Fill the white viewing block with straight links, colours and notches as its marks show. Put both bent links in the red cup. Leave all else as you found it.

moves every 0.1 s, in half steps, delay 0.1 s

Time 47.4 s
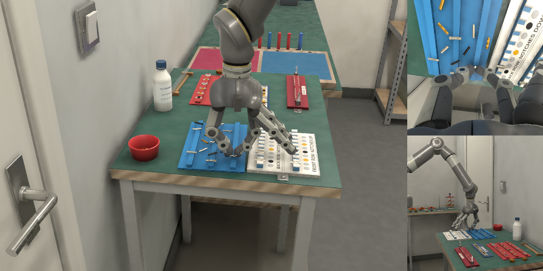C529 R517626455500600500600500499001t500486676i530624657m500510678r470625657e559482406

Rr500493506
Ri500492506r500492506
R500498500i500492506r500492506
R502482499i500492506r500492506
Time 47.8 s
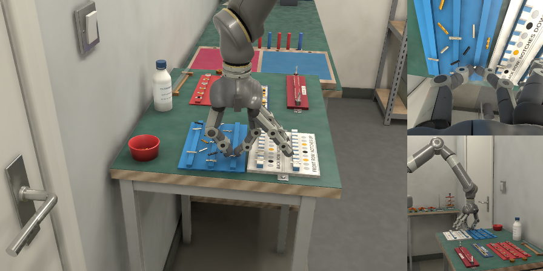C529 R517626455500600500600500499001t500486676i530616664m500509678r470616664e559482406

R511468498500502500500i500492505r500492505
R541466495500506500500i500492505r500492505
R571476491500508500500
R592488488500510500500i500493504r500494503
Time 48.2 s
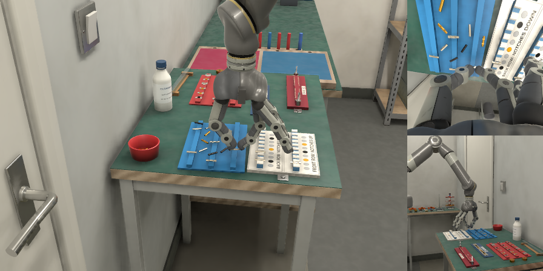C529 R523620454500600500600500496001t500486676i530607670m500509678r470606671e565475404

R601496487499512498500
R600500488499512498500
R589504490500510500500i500498501r500498501
R567510491501508497500
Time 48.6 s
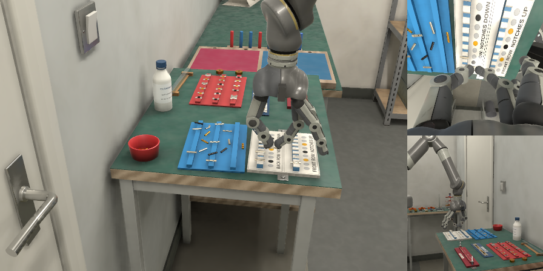C529 R544619452499600500599501488001t500486676i530601673m500509678r470601673e574466407

R544512495501506497500
R520508498
hold
hold
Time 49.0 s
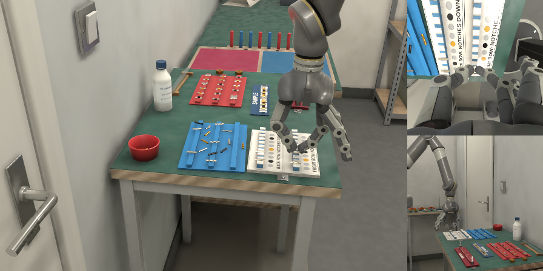C529 R552621451500600500599500484001t500486676i530600674m500509678r470600673e575466408

hold
R499510494
R498518489
R498516492
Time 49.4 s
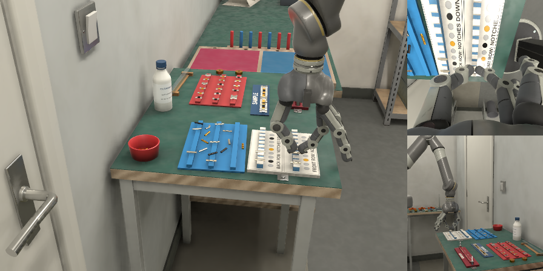C529 R552622450500600500599500484001t500486676i530600674m500509678r470600673e573467408

R499508498
R501504502
hold
hold
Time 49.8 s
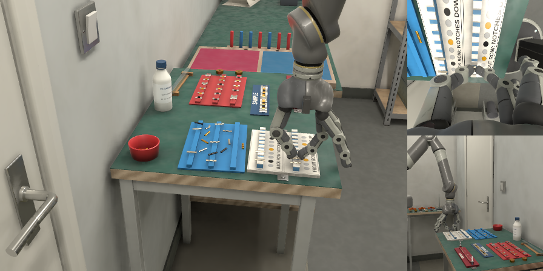C529 R552624450500600500599500484001t500486676i530600674m500509678r470600673e572468408

hold
Rt500504498i500502499m500494497r500502499
Rt500502499i500511493m500498499r500511493
Rt500499500i500516490m500503500r500516490
Rt500498500i500519487m500505500r500516489
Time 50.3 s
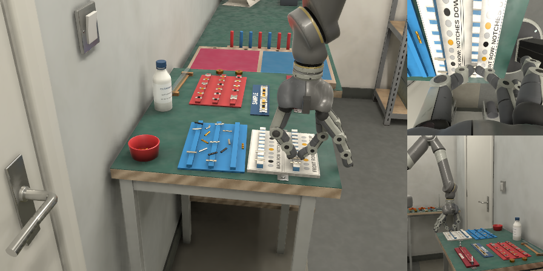C529 R552624449500600500599500484001t500486676i530609668m500510678r470609668e572468408

Rt500497500i500514490m500505500r500512491
Rt500498500i500509492r500509493
Rm500501500
Rr500504497
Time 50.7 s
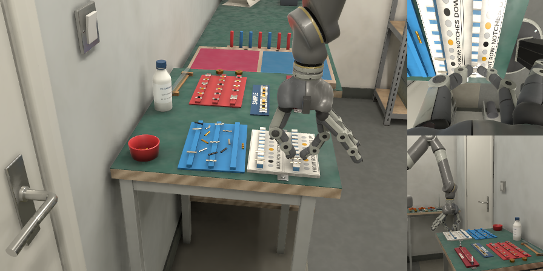C529 R552624449500600500599500484008t500483676i530622660m500515678r470622659e572468408

Ri500503497
Ri500503497
R497492499i500503497
R493478500e515486494
R472472500i500503497e510490485
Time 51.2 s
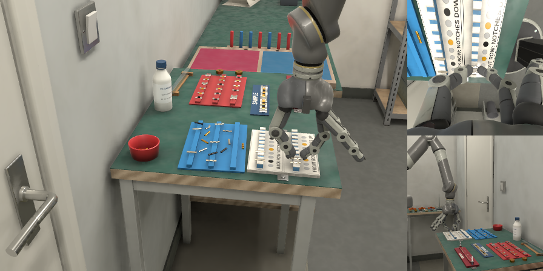C529 R551623449500600500599500484008t500483676i530619662m500515678r470624657e574466408

R441478502500498500500i500506494e490508476
R415490501500496500500
R402498502500496500500
R397500502500496500500
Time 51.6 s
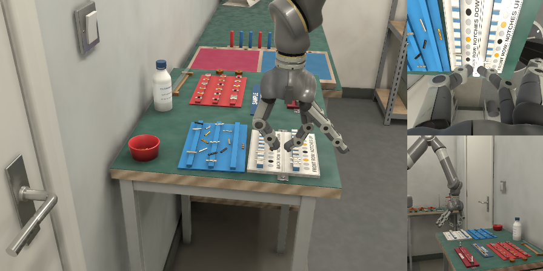C529 R537619450500600500599500486008t500483676i530618662m500515678r470624657e569470402

R396500500500494500500
R399500501
R406500501499496503500
R423500503
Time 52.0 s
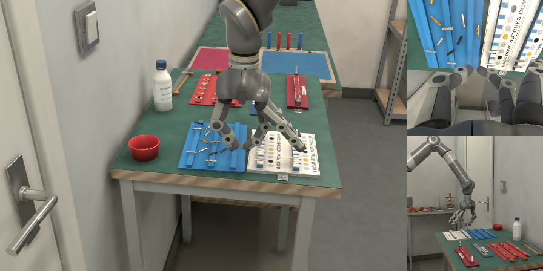C529 R515619450501600500599499489008t500483676i530619662m500514678r470624657e560480399

R445502502
R468502500
R487500501
hold
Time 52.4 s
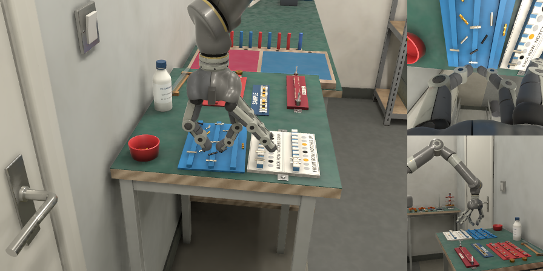C529 R504620450500600500600500490008t500483676i530619662m500514678r470624657e557484399

hold
R500500500500498500500
hold
hold
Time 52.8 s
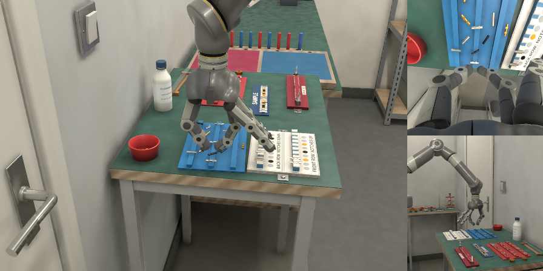C529 R504619450500600500600500491008t500483676i530619662m500514678r470624657e557484399

R502514499
R502526499500502500500
R500528500
R500520500
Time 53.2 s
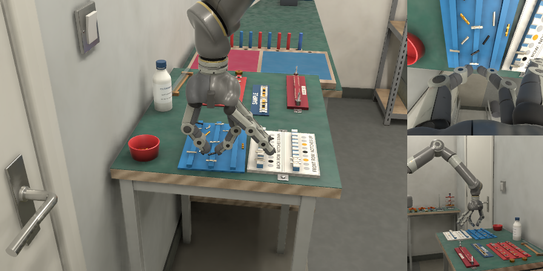C529 R504623450500600500600500490008t500483676i530619662m500514678r470624657e555487400

R502514499
R500510500
hold
hold
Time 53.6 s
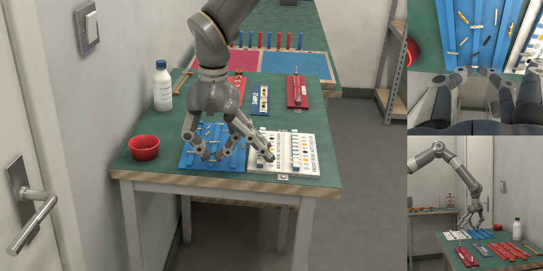C529 R504626450500600500600500490008t500483676i530619662m500515678r470624657e554488400

hold
Rt500504500m500496500
Rt500505500
Rt500505500m500495500
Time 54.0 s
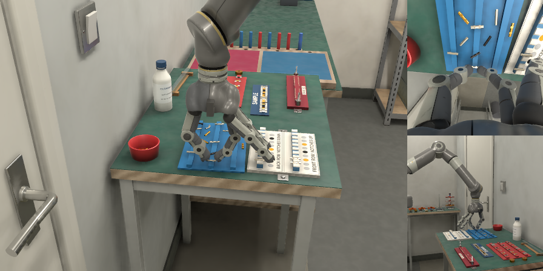C529 R504626450500600500600500490005t500485676i530619662m500513678r470624657e555488400

Rt500505500m500495500
Rt500501499m500499499
Rt500503498i500504496m500494497r500497503
Rt500505497i500499500m500492496r500493506
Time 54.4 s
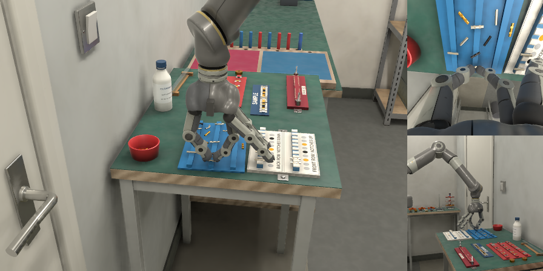C529 R504626450500600500600500490001t500487676i530619662m500511678r470624657e555488400

Rt500505498i500497503r500493506
Ri500497503r500492506
Ri500498501r500492506
Ri500497502r500492506
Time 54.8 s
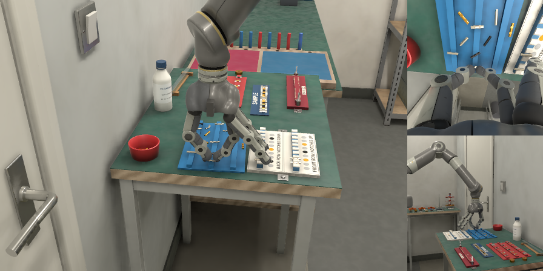C529 R504626450500600500600500490001t500487676i530614666m500511678r470616664e555488400

R502498499r500492505
R504482500r500493505
R511466503
R542466508500502500500i500503498r500495503
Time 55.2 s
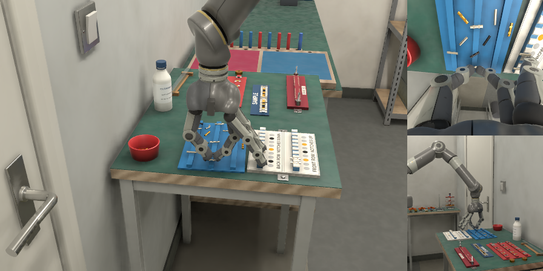C529 R505623450500600500600500490001t500487676i530608670m500511678r470607670e556485400

R575478514500504500500r500499500
R597488520500504500500
R607496521i500501499r500499500e539454528
R609500520499504498500r500496502e540458532
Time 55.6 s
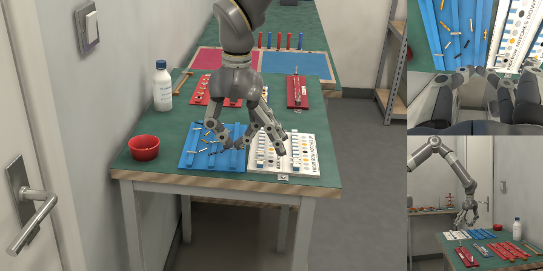C529 R522619454499600500599501488001t500487676i530611669m500511678r470605671e565475403

R609500520e537462532
R603502519501504497500e534468531
R593504517e530474531
R569508515500502500500e518486527
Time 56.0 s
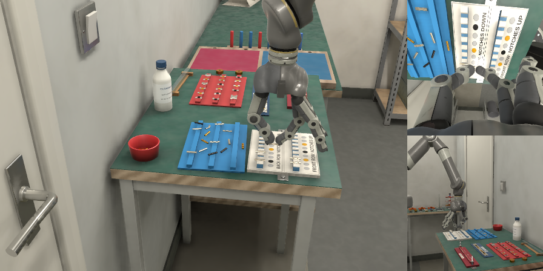C529 R545619458500600500599500485001t500487676i530606671m500511678r470601673e573467411

R544512509500502500500e505496520
R521510504
hold
hold
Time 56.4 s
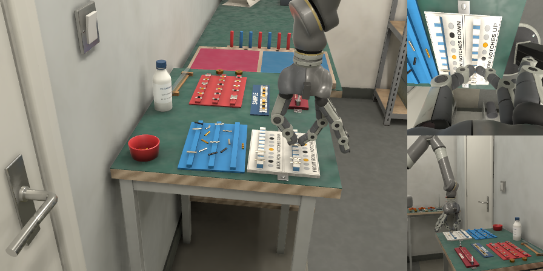C529 R554621459499600500599501484001t500487676i530606671m500511678r470601673e574467414

hold
R500508496
R501516490
R500516493
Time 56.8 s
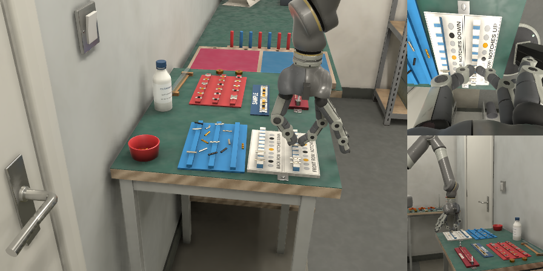C529 R554622459500600500599500484001t500487676i530606671m500511678r470601673e573467414

R498510497
hold
R500500500
hold
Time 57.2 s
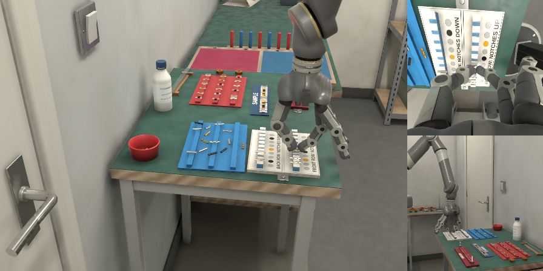C529 R553624458500600500599500484001t500487676i530606671m500511678r470601673e572468415

hold
Ri500505496m500493497
Rt500503499i500510493m500495498r500505497
Rt500499499m500500499r500516490
Rt500497500i500516487m500503500r500516490
Rt500496500i500510492m500504500r500516489
